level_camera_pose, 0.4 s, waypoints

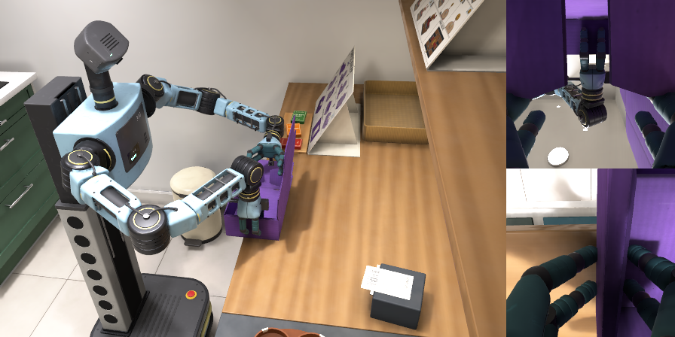R -58 943 1018, 0 100 0, 19 0 98, 23, tips 18 0 129, 19 39 131, -19 39 131, -19 0 128. L -15 879 1252, -20 10 -98, 98 -1 -20, 85, tips 18 52 132, 19 -50 132, -19 -53 132, -19 53 132. Base. Camera 1838, -3 58 82, 100 6 0
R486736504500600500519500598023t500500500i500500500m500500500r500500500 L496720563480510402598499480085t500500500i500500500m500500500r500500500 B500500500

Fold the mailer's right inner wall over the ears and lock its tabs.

R486736504500600500519500598006t500508496i500487499m500486499r500512495 L496721563480509402598498480090t501501500i500497500
